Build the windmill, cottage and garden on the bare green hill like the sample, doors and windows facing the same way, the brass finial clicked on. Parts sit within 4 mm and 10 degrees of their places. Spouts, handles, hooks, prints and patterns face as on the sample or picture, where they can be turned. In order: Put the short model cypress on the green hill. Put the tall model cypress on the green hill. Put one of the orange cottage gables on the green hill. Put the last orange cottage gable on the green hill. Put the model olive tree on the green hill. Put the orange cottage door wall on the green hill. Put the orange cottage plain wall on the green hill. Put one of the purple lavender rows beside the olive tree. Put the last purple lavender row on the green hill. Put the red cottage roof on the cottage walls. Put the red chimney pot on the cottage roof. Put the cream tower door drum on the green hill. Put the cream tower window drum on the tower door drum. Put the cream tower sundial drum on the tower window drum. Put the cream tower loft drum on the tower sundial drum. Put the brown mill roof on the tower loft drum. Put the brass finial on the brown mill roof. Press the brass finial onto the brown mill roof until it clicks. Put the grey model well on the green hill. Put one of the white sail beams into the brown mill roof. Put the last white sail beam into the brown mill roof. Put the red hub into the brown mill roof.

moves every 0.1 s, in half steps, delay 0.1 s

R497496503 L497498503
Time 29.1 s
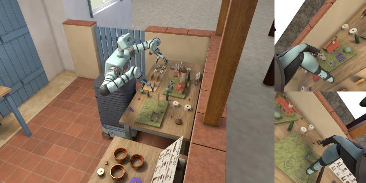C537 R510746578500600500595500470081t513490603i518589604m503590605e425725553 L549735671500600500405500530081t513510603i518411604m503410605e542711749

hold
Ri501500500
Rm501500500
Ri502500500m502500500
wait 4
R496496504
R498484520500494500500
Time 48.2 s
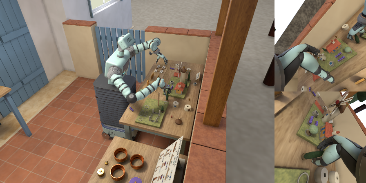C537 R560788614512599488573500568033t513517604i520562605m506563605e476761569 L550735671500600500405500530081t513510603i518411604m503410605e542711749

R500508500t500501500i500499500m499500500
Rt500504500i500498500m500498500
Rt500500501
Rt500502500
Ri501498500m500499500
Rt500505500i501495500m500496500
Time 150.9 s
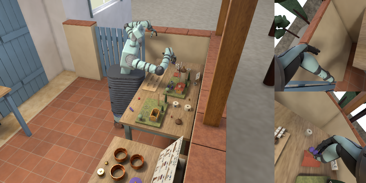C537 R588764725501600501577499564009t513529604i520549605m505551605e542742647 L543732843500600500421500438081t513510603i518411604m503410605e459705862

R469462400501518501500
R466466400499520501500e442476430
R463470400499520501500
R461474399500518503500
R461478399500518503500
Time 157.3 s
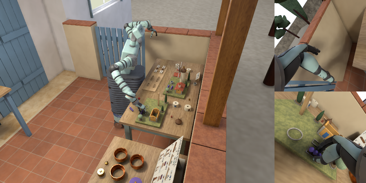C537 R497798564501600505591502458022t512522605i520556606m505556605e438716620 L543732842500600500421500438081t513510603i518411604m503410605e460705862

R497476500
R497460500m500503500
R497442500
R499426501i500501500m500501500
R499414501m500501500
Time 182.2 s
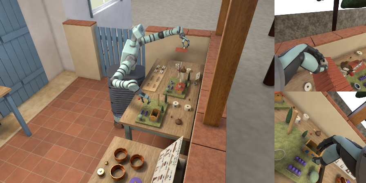C537 R505766559504600505592499461028t513519604i520559605m505559605e436747615 L617718723476577440407500536013t512478604i519452605m506453605e564716811

L497496497501500499500 B500479490
B500471486
B500464483
B500458480
B499453477
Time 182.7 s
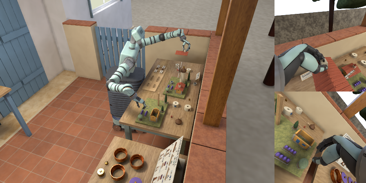C537 R494766542504600505590499457028t513519604i520559605m505559605e428747603 L614718700474577442409500541013t512478604i519452605m506453605e565716793

B499447475
R497498500 B499443473
B499439471
B499436469
B499433468
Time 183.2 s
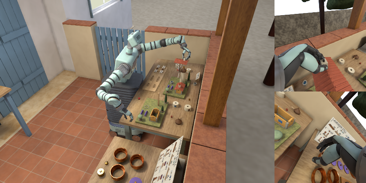C537 R468766508505600505585499447028t513519604i520559605m505559605e409747577 L603718652468577445414500550013t512478604i519452605m506453605e564716753

B498431467
B498431467
B499431467
B499431467
B498433468
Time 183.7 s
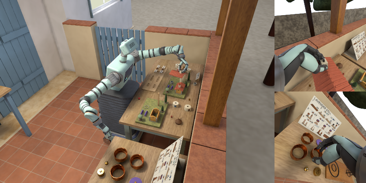C537 R430766470505600504578499437028t513519604i520559605m505559605e382747546 L583718596461577450421500561013t512478604i519452605m506453605e558716701

Li500505499m499509496 B498435469
B499438470
B499442472
L500498506 B499446474
B500452477
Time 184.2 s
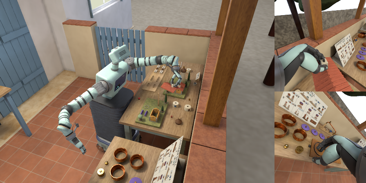C537 R393766441506600504570499428028t513519604i520559605m505559605e352747522 L559718548456577454428500570013t512478604i520453606m506453605e546716655

B500457480
B499463482
B499470485
B500477489
B500484493
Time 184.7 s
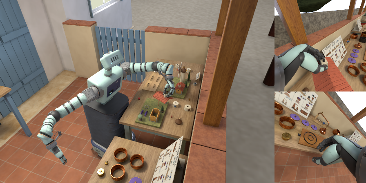C537 R368766426506600503564499424028t513519604i520559605m505559605e332747508 L542718520453577458434500575013t512478604i520453606m506453605e535716626

B500491496
hold
hold
hold
hold
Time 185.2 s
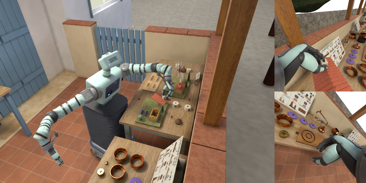C537 R365766424506600503564499423028t513519604i520559605m505559605e328747505 L540718517452577458434500575013t512478604i520453606m506453605e533716620

hold
hold
hold
hold
hold
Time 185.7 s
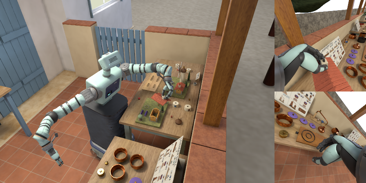C537 R365766423506600503564499423028t513519604i520559605m505559605e328747505 L539718517452577458434500575013t512478604i520453606m506453605e533716620

hold
L490492515500510500500t503484496
L481494531500524500500
L477528541500536500500
L473566546501544501500
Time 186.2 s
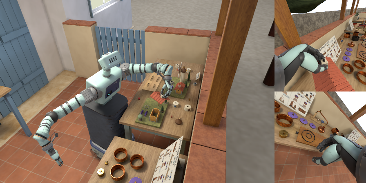C537 R365766423506600503564499423028t513519604i520559605m505559605e328747505 L536718521448577464444500583013t514478605i520452606m506453605e534717621

L473584546501548501500
L473590543500550500500
L473592540501552501500
L473592540503552500500
L474594538503550500500
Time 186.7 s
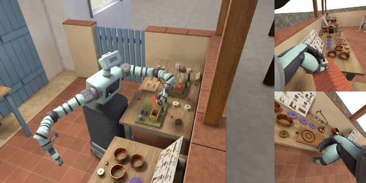C537 R365766424506600503564499423028t513519604i520559605m505559605e328747505 L529743533437577492487499599013t514478605i520452606m506453605e536734626

L477596535501550501500
L478594531501548501500
L482590524500542500500
L488570516500528500500
L494548510503514500500
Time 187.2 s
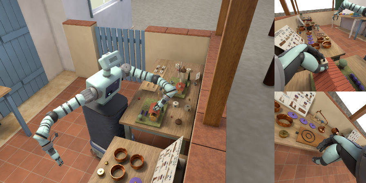C537 R365766423506600503564499423028t513519604i520559605m505559605e328747505 L523769541439577519529499596013t514478605i520452606m506453605e533749622

L496522507t500485496
L499504504
hold
L499496501
hold
hold
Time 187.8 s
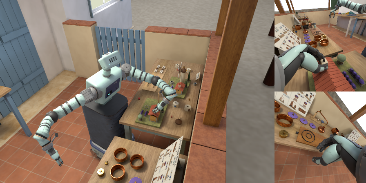C537 R365766424506600503564499423028t513519604i520559605m505559605e328747505 L523774542440577523533498594013t513478605i520452606m506453605e532752621

hold
L499496501
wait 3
L499498504497504500500
L500500506496506499500
L500502503
